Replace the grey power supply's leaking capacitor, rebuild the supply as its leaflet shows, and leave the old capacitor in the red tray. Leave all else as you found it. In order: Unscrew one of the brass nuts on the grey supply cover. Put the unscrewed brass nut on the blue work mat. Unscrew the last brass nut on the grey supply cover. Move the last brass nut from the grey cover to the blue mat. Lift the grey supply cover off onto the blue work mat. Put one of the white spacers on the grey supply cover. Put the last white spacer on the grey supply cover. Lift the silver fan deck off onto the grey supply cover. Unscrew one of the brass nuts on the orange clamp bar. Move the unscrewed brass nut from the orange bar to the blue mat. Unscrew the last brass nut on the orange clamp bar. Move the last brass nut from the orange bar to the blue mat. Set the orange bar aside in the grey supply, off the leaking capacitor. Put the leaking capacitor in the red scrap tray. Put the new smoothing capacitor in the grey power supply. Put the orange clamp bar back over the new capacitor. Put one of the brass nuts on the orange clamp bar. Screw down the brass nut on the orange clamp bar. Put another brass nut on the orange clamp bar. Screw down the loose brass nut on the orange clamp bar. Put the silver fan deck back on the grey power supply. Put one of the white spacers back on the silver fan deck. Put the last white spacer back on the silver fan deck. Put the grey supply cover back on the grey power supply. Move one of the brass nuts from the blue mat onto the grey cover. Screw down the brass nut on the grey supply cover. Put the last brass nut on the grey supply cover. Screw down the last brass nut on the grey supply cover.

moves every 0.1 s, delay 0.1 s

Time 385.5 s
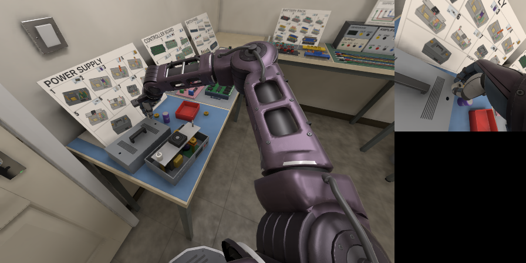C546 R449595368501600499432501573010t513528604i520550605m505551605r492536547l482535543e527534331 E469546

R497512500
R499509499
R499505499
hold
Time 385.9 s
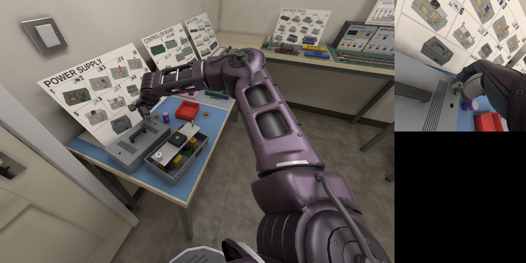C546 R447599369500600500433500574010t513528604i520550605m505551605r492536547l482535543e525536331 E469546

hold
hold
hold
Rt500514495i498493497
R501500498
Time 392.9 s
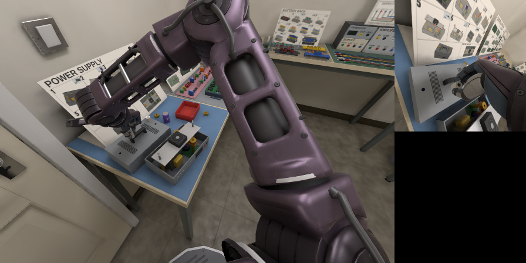C546 R440588339501600499488501599010t513527604i520551605m505550605r492534548l482535543e503517319 E469546

R478523515e484532508
R489520507r499501499
R496516502
R499511499
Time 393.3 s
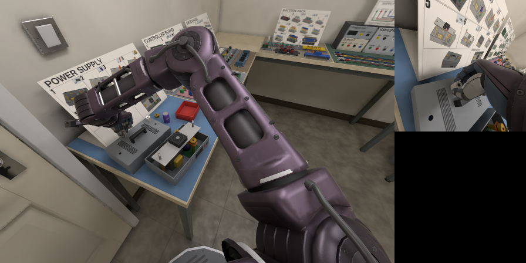C546 R433597345500600500486500599010t513527604i520551605m505550605r492535547l482535542e499527321 E469546

R500506498
hold
R500500499
hold
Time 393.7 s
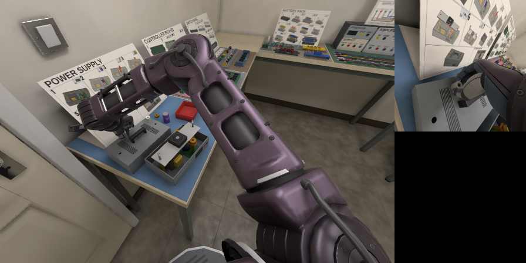C546 R432599345500600500486500599010t513527604i520551605m505550605r491536547l482535542e498527321 E469546

hold
Rt500507498i499496499m500497499
Rt500501500i500500501m500499500
Rt500498500i500502500m500502500
R499499499t500496500i500504500m500504500
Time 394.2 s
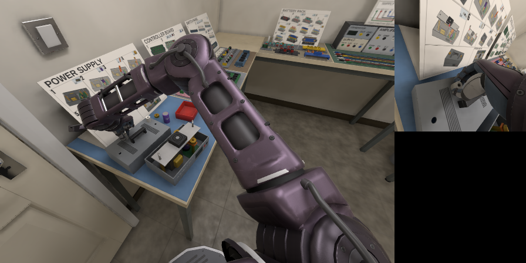C546 R432599345500600500486500599013t513526604i520552606m505550606r491536547l482535542e498527321 E469546

R500493499t500490500i500511499m500512500r500500501l500500501
R501486499500498500500t500478499i500521499m500523499r500499505l500498504
R506486497500491500500t500483500i500518500m500519500r500499504l500499503
R513490496500483500500l501498505e529498512
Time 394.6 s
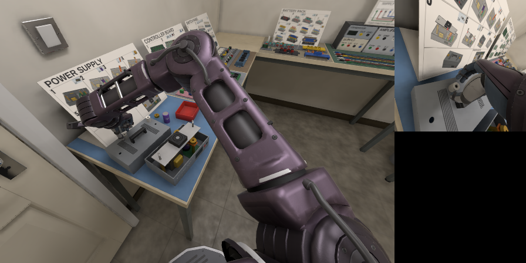C546 R433596345500600500482500598048t513509604i520569605m505570605r491535550l481534545e501525322 E469546

R521492495500471500500m500503500r501498503e546500517
R529491494500462500500l501499503e558498516
R533490492500456500500r500499503e564497512
R534490491500454500500l500500501e565500508
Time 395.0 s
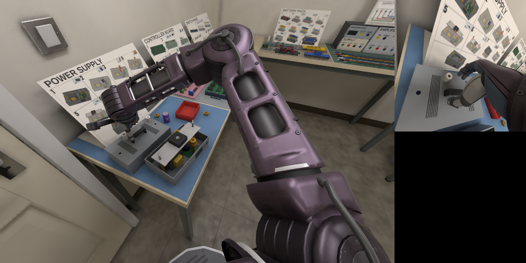C546 R443592343500600500439500579055t513506604i520573606m505573605r492533553l482532549e522524327 E469546

R533491492500454500500l500500501e558502503
R532491493499455500500r500501501
R530491493499456500500e547517501
R530491493500457500500r500501501e542528502
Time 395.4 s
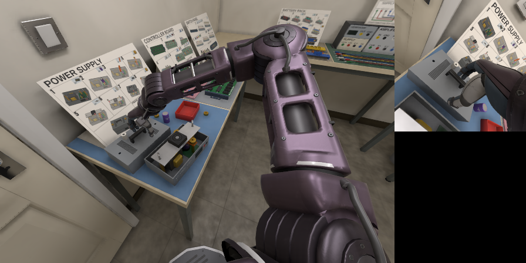C546 R456589340500600500404500529055t513506604i520573606m505573605r492533555l482532550e543527329 E469546

R531492493500456500500e533532502
R532492493499455500500e526527500
R533494492499453499500e516521500
R533497492499453499500e507517501
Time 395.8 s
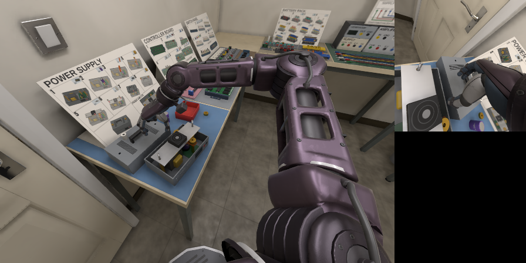C546 R469586338500600501405500470055t513506604i520573606m505573605r492534555l482532550e553537329 E469546

R532500492499454499500e500511502
R529501492499458499500e497506502
R522501493499467499500e495503502
R515501495499477499500e496500501
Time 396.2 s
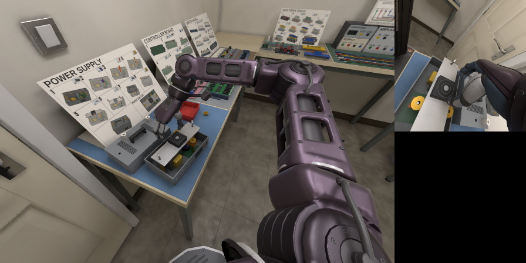C546 R480586336499600501432501427055t513506604i520573606m505573605r492534555l482532550e554540329 E469546

R508501497499488499500e496498501
R503500498499495499500e498496500
hold
hold
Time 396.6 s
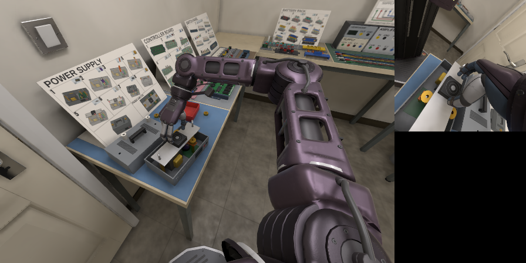C546 R483587335500600500445500417055t513506604i520573606m505573605r492534555l482532550e553540329 E469546

hold
R500506499
R501513499500499500500
R501515498
R500513498
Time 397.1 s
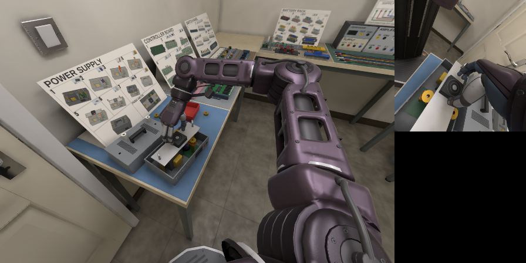C546 R483589335500600500445500417055t513506604i520573606m505573605r492534555l482532550e553541330 E469546

R499508499
R499503499
hold
hold
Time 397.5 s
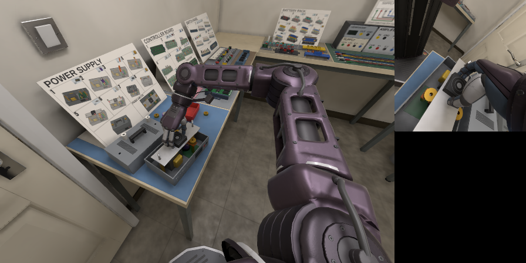C546 R483593335500600500445500416055t513506604i520573606m505573605r492534555l482532550e553542330 E469546

Rt500506500i500496500m500495500
hold
Ri500496500m500495500
Rt500505500i500495500m500495500
Rt500499500m500499500
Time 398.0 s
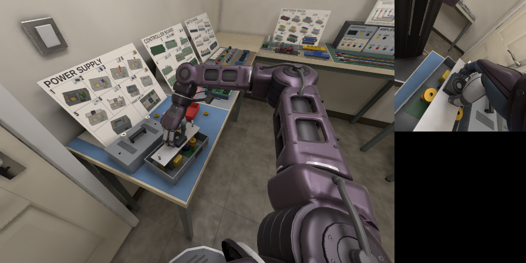C546 R483593335500600500445500416046t513510604i520568606m505568606r492534555l482532550e553542330 E469546

Rt500499500i500498500
Rt500509499i499497499m500496499r500500499
Rt501519498i499493499m500492498r500500497l500501498
Rt502525495i499490498m500489497l501500498
Ri499490499
Rt502524495i499488498m499487497r500500498l501500498
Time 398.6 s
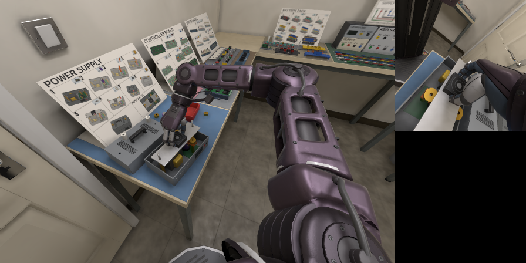C546 R483593335500600500445500416043t513512604i520567605m506567605r492534553l483533548e553542330 E469546

R500498499r500500498
R500490499r500500498l500500498e500492499
R500481499
R499472499r500500498l500500498
R498469498e498481497
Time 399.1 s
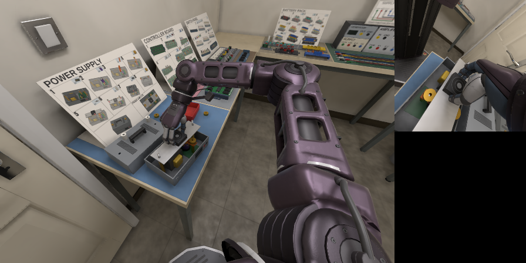C546 R483588335500600500445500416043t513512604i520567605m505567605r492534551l482533546e553539329 E469546

R491474500e491481499
R482483502r500501498l500501499e482487502
R467496505500499500500e468496506
R454507507e454502508
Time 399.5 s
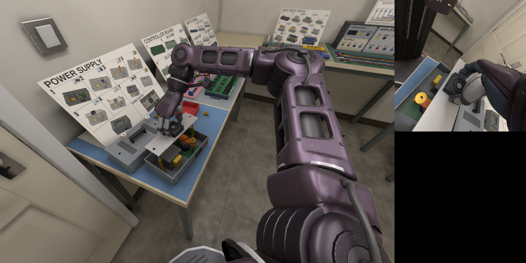C546 R478580336500600500445500416043t513512604i520567605m505567605r492534549l482533544e546534330 E469546

R446515509500499500500e445508507
R447519508e445512504
R458525506501499500500e454516502
R471529504e469518500
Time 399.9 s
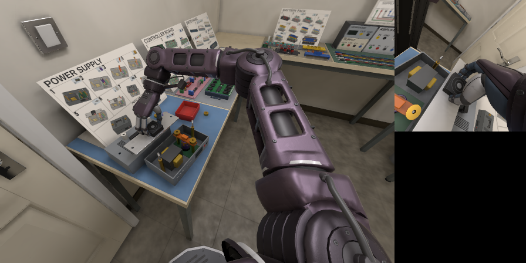C546 R459586339500600499446499416043t513512604i520567605m505567605r492535548l482534544e525538331 E469546

R486529502e483518501
R495525500e493514501
R499518499e498509501
R500512498
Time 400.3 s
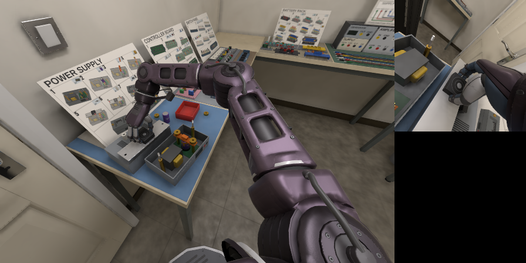C546 R453597340500600500447500415043t513512604i520567605m505567605r492535548l482534544e521544332 E469546

R500506498t500523495m500488497r499501499l500501499
hold
hold
R500500499t501518497i499491499m500491498
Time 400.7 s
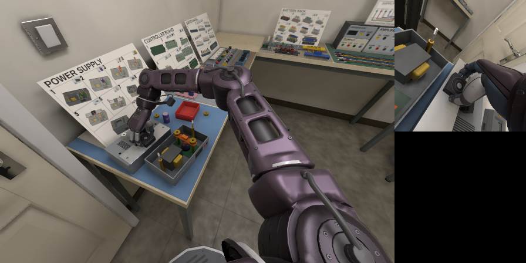C546 R453599340500600500447500415043t512512604i520567605m505567605r491535547l482535543e521545332 E469546

Rt501506500i500497500m500497500
Rt501499500i500501500m500501500
R500498499t501497500i500503500m500503500
R500491499i500503500m500503500
R500484499
